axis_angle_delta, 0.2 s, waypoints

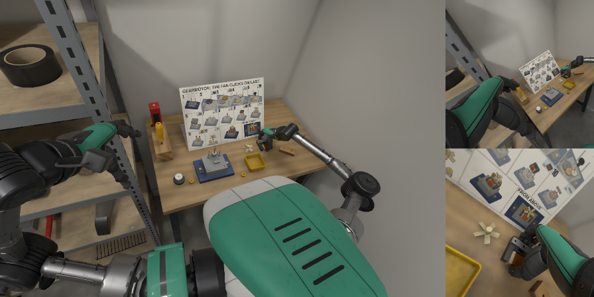R 615 -293 17, -1 -1 -100, 99 12 -1, 58, tips 15 11 124, 21 84 125, 4 84 126, -13 84 121, -28 80 109. L 278 254 457, 14 -37 -92, -96 17 -22, 96, tips 15 12 123, 21 -106 124, 4 -106 125, -13 -107 122, -28 -104 102. Base. Camera -25 159 850, 59 -21 -77, -21 -97 11

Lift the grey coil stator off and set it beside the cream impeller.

right position: 0.0 0.0 0.1; rotation: -0.95 -0.27 0.12 0.1; gripper: 4.5; thumb: 0.0 0.1 0.0; index: 0.0 0.1 0.0; middle: 0.0 0.0 0.1; ring: 0.0 0.0 0.1; little: 0.0 0.0 0.0
left position: -0.1 0.0 0.0; rotation: -0.16 -0.99 0.02 0.1
base: 0.0 0.0 0.0
